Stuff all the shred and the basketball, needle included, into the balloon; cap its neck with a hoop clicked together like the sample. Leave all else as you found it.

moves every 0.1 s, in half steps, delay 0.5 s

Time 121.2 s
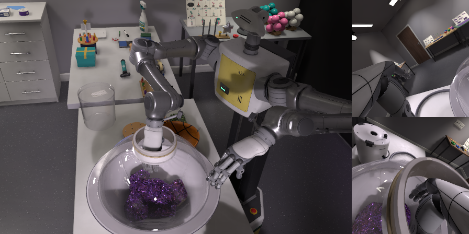C538 R494714459505597525483526405085t510500634i525601635m507601635r489601632e474652557 L546672402469593478575538554104t509510633i525388635m506387635r489387631e667640438

R500400502t502511500i500489500m500490500r500490500e521444494
R502390502i500495500m500495500r500495500
R504390504t500502500i500496500m500495500r500495500
R502398504t500502500m500497500r500496500
R500410504t500501500i500499500m500499500
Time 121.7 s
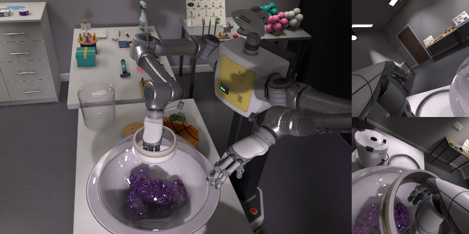C538 R494700459505597525483526405056t513514634i525586635m507587635r489589632e475645558 L546672402469593478575538554104t509510633i525388635m506387635r489387631e667640438

R500434504t500508499i500495500m500498500
R500458502t500501500i500500501m500499500
R502480502t500504500i500498500m500498500
Rt499497501i500502500m499500500
hold
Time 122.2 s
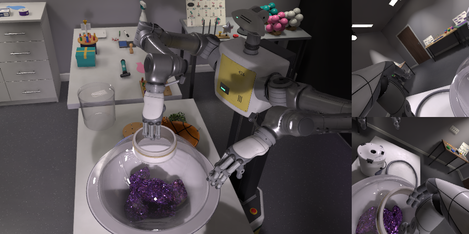C538 R494673459505597525483526405041t514522634i525579635m507579635r489580631e480632558 L546672402469593478575538554104t509510633i525388635m506387635r489387631e667639438

Rm500501500
Rt500499500
B493496502
B481490506
B469483510
R508488519 B458478513
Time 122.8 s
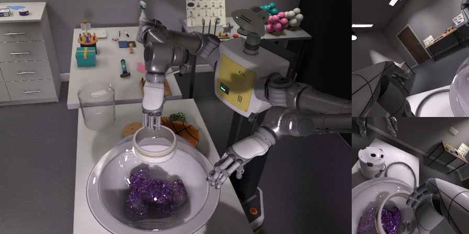C538 R494668459505597525483526405039t514523634i525578635m506579635r489579632e482629557 L546672402469593478575538554104t509510633i525388635m506387635r489387631e667639438

B450473516
B446471517
B447471517
B450473516
B457477514
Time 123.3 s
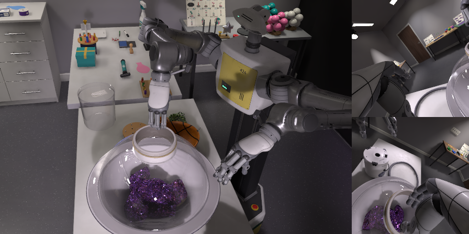C538 R502668467504597526485526405040t514523634i525578635m507579635r489579632e488629566 L556672412470593477574537556104t509510633i525388635m506387635r489387631e677639452

B467483510
B479489506
B490494503
B492490505
B487480509
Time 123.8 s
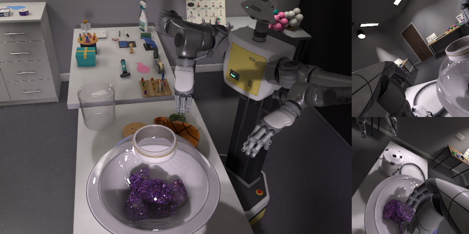C538 R522667490502597526491526404040t514523634i525578635m507579635r489579632e502629586 L579671437471593475570538560104t509510633i525388635m506387635r489387631e696640483

R501496512500500500500 B478467514
B472458517
B468452520
R501494512 B468453520
B470457518
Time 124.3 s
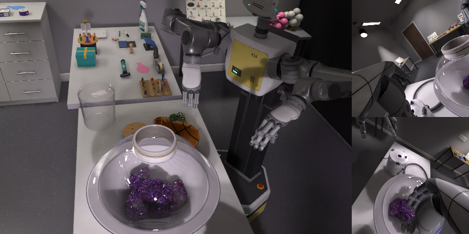C538 R526669494502596527493527404040t514523634i525578635m507579635r489579632e504629593 L585674443472593476569537562104t509510633i525388635m506387635r489387631e701640495

B476465515
B484477511
B493490505
hold
hold
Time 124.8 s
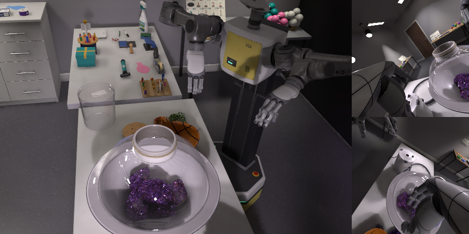C538 R531667520500597526500526403040t514523634i525578635m507579635r489579632e503629613 L593671473474592472565538566104t509510633i525388635m506387635r489387631e705639528

hold
hold
hold
hold
hold
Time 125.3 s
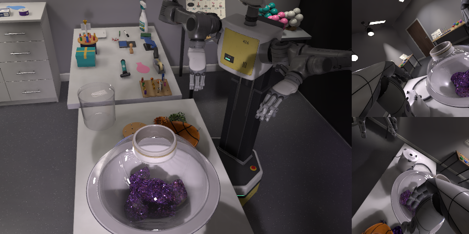C538 R533668523500596526501526404040t514523634i525578635m507579635r489579632e503629618 L595672477474593473563538568104t509510633i525388635m506387635r489387631e706640537

hold
hold
hold
L499496508
L493500511504500504500
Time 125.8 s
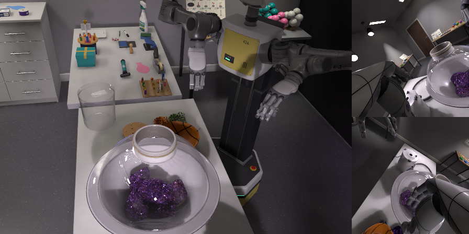C538 R532668525500597526501526403040t514523634i525578635m507579635r489579632e502629618 L595671478474593472563538567104t509510633i525388635m506387635r489387631e707639537

L484506519513498509500
L476512528523496516500
L467516539532496523500
L457518553542494530500
L450520564553490535500
